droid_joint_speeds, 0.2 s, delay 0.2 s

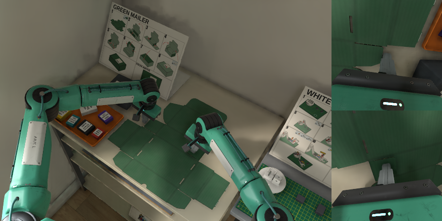R joints 87 2 -92 62 95 -75 59, 675 114 820, 0 22 -98, 0 98 22, 0. L joints 100 44 -113 81 93 -80 36, 679 362 813, 0 15 -99, 0 99 15, 0. Torso joints 509. Base. Camera 81 -186 1896, 50 37 -78, 59 -81 0

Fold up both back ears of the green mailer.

[0.00, 0.00, 0.00, 0.01, 0.00, 0.00, 0.00, 1.00, 0.00, 0.17, 0.16, -0.02, 0.31, 0.10, -0.26, 1.00, -0.003, 0.000, 0.001, 0.01]
